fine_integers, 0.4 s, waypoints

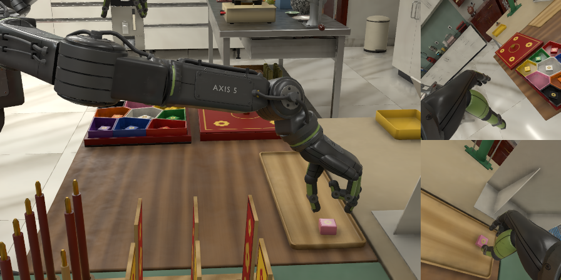R 481 -648 55, -1 0 -100, 82 -58 -1, 25, tips 15 19 124, 15 75 126, 6 43 74, -10 41 66, -21 39 60. L 500 273 275, 0 0 -100, -82 57 0, 96, tips 15 12 123, 21 -106 124, 4 -106 125, -13 -107 122, -28 -104 102. Base. Camera -118 -1213 495, 49 79 -37, 85 -53 -1
48086,-64766,5490,-27806,-14416,117,2478,1488,1918,12440,1514,7475,12589,622,4319,7441,-960,4063,6583,-2097,3943,5981,49985,27330,27495,-14619,27740,15,9600,1510,1199,12309,2108,-10566,12423,400,-10619,12530,-1252,-10690,12154,-2812,-10440,10220,0,0,0

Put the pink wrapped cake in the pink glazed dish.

47453,-64561,3033,-27904,-14460,62,2501,1500,1894,12441,1508,7478,12586,619,4320,7451,-960,4060,6506,-2077,3945,5997,49976,27338,27532,-14622,27747,-4,9600,1510,1197,12310,2107,-10565,12424,400,-10619,12530,-1252,-10689,12154,-2812,-10440,10220,-7,25,-4
